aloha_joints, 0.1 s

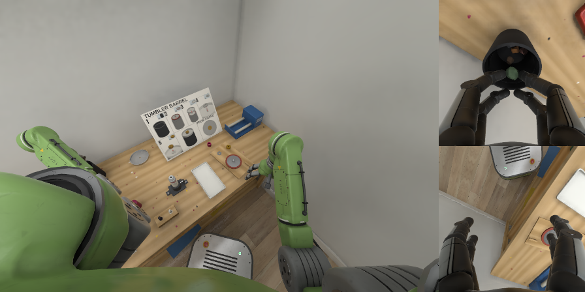R joints -14 -41 91 68 107 162 42, 400 -117 169, 0 0 -100, 18 98 0, 126, tips 18 -74 147, 18 74 147, -18 74 147, -18 -74 147. L joints 68 26 35 47 30 -111 -35, 287 777 134, 1 31 -95, -100 3 0, 19, tips 18 18 146, 18 -17 146, -18 -11 145, -18 11 145. Torso joints 730. Base. Camera 104 19 768, 58 13 -80, 22 -98 0
[1.186, 0.449, 0.619, 0.816, 0.519, -1.929, -0.612, 0.15, 0.018, 0.018, 0.146, 0.018, -0.017, 0.146, -0.018, -0.011, 0.145, -0.018, 0.011, 0.145, -0.243, -0.724, 1.595, 1.186, 1.875, 2.830, 0.728, 1.00, 0.018, -0.074, 0.147, 0.018, 0.074, 0.147, -0.018, 0.074, 0.147, -0.018, -0.074, 0.147, 0.730, 0.000, 0.000, 0.000]

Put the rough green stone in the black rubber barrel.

[1.185, 0.448, 0.585, 0.811, 0.490, -1.873, -0.635, 0.03, 0.018, 0.014, 0.145, 0.018, -0.012, 0.145, -0.018, -0.010, 0.145, -0.018, 0.012, 0.144, -0.243, -0.724, 1.595, 1.186, 1.875, 2.830, 0.728, 1.00, 0.018, -0.074, 0.147, 0.018, 0.074, 0.147, -0.018, 0.074, 0.147, -0.018, -0.074, 0.147, 0.730, 0.000, 0.000, 0.000]
